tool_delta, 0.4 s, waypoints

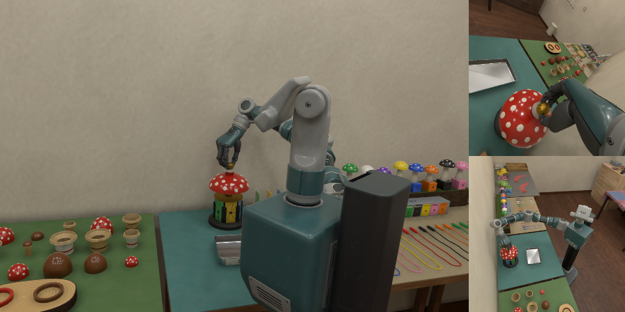R 0 415 1276, -1 100 1, -72 0 -69, 21, tips 13 26 124, 24 63 126, 5 61 125, -10 43 56, -22 42 51. Base. Camera 653, 1 29 96, 100 -5 0

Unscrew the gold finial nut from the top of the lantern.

R504498499500501488503t500499500i500502500m500501500r500500500l501499500 B500500499
